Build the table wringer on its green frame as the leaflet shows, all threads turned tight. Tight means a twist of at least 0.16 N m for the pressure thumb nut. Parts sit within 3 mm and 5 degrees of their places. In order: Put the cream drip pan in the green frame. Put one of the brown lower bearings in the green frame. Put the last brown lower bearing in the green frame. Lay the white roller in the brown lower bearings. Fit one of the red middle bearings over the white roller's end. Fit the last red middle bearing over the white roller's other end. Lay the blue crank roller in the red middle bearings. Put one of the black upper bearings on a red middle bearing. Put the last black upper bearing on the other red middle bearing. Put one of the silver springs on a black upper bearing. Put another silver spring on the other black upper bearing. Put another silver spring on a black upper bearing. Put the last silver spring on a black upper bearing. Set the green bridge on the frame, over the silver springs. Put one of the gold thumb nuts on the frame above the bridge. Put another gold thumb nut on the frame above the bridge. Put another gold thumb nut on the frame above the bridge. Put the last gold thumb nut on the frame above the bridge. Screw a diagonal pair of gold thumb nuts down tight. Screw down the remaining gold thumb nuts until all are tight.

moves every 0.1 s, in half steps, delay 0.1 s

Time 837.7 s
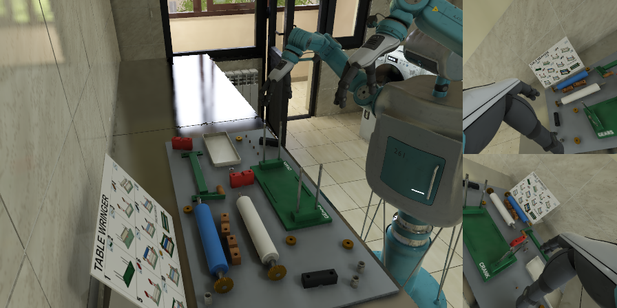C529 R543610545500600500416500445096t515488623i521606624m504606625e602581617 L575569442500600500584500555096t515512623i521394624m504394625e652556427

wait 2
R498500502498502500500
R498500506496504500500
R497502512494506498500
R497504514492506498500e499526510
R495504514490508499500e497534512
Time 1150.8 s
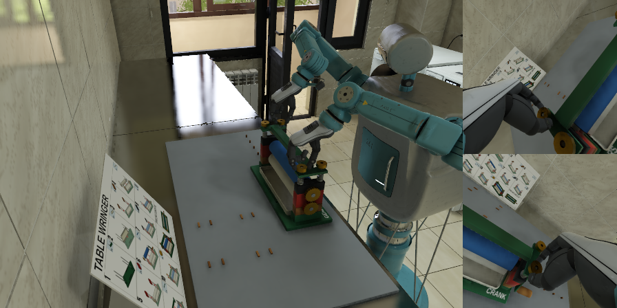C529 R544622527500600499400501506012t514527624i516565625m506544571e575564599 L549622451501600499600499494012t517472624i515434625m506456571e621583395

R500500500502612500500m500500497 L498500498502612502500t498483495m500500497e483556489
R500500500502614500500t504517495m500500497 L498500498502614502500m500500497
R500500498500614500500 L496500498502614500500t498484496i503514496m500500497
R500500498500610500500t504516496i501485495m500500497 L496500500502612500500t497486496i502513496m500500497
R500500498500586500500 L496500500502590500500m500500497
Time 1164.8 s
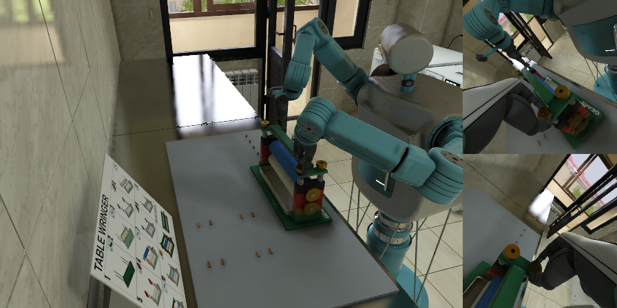C529 R544623527500600500494500600011t514528624i516565625m506544564e573558565 L549623450500600500506500400011t517472624i515435624m507457565e608597399

Rt504508498i501491498 Lm500499499
hold
R498500500500498500500t502507498i501492498 L496500502498498498500t498487496i502512497
R498500500500484500500t500502499i500497499 L496500502498484498500t499496499i501504499
R498500500500464500500t500499500i500501500 L498500502500464500500t500501500i500499500m500501501
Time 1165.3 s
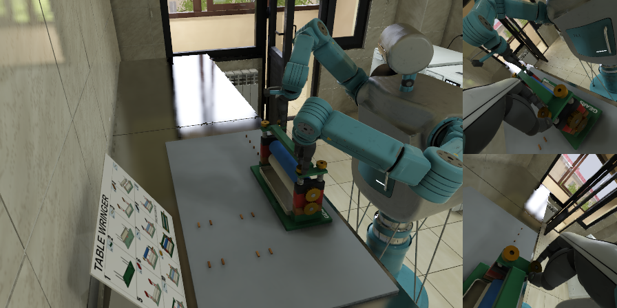C529 R545623527500600500497500600012t515528624i515566625m506545563e573559565 L549623450500600500502500400011t517472624i515435625m507456563e607597400

R498500500500432500500t500499500e512486533 L498500500500430500500t500501500e548486464
R500500500500404500500t500499500i501502500 L498500500500402498500t500501500i499498500
R502500500500390500500t499498500i500502500 L502500500500390500500i500498500
R502500502500390500500t499498500i500502500e506504588 L502498502500390500500t501500500
R500500500500392498500m500499503 L500498502500392500500t500501500
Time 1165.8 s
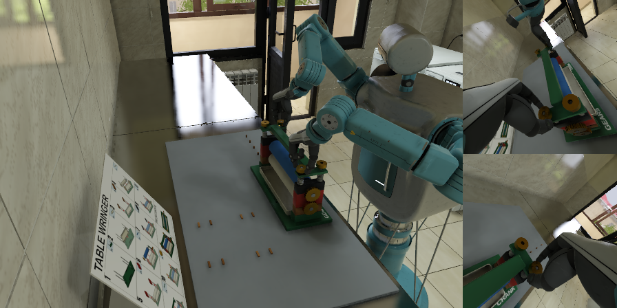C529 R544623527500600500436500577016t515525624i515569625m506545563e575557576 L548623450500600499564499423015t517475624i515432625m507457564e618593392

R500500500500392498500i500501500m500500506 L500500502500392500500t499502500m500500505e509450514
R500500500498390500500t500499500m500500506 L500500502502390502500
R500500502498390500500t500501500i500498500m500500508e504558610 L498500502500388502500t499498500i500499501m500500509e474444543
R498500502500412500500i500498500 L498500500500410500500t499496500i500503501
R498500502500442500500t501506499i501493499m500500503 L498498500500440500500t499496500
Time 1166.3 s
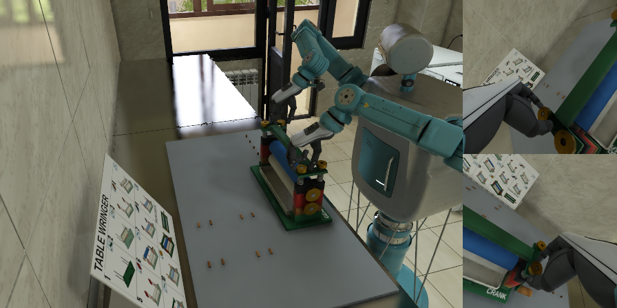C529 R544623527500600500401500487018t515523624i515570625m506544570e576566603 L549623451500600500599500512017t516476624i515430625m507457570e619581397

R500500498500484500500t500503500i500496500m500500502 L500500498500480500500t500498499i500502499
R500502498500520500500i500497499m500500501 L500500498500518500500t501493498i501506498m500499499
R500502498500560500500t501509498i501491497m500500498e499458446 L500500498500560500500t502486496i502512496m500500497
R500502498500592498500t502516496i502484495m500500497 L500500500502594500500t501482495i502515495
R500500498502608500500t502517495i502484495m500500497e501440394 L500500498502608500500m500500497e530548458
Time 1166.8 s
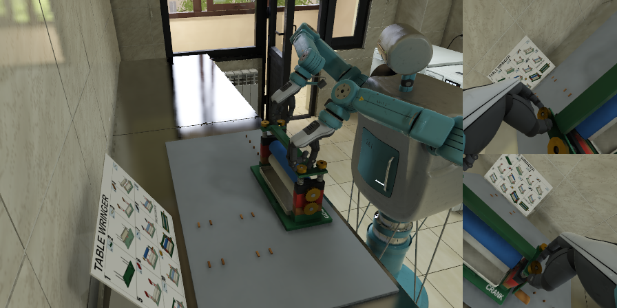C529 R544623527500600500402500482014t515526624i516566625m506544573e576567605 L548623451500600500598500518013t516473624i516434625m507456573e618580398

R500500500502610500500t503517496m500500497 L500500498502610500500i502514496m500500497
R500498500500612500500i502485496m500500497 L498500498500612500500m500500497e487556487
R500500500500614500500m500500497 L498500498502614500500m500500497
R500500500502614500500m500500497e495494408 L498500498502616500500m500500497
R500500500502612500500 L498500500502614500500
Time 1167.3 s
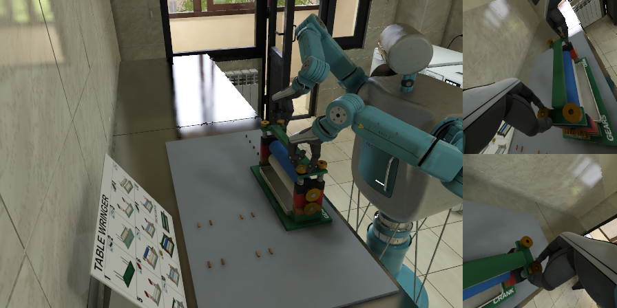C529 R544623527500600499433501574012t514528624i516565625m506544568e575557578 L549623451501600499568499427011t517472624i516435625m507457568e619594392

R500500498500592500500t503514496i502486496m500500497 L498500500502594502500i501515496m500500497
R498500500500562500500t503512497i502487497 L498498502502564500500t498486496i501514496
R500500500500520500500t502505499i501494499m500500499 L498498502500524500500t499493499i501506499m500500499
R500500498500484500500t500499500i499500500m500500502 L496500500500486500500t499500500i501500500m500500502
R500500500500444500500t500499500i500501500e511488525 L498500500500444500500t500501500i501499500
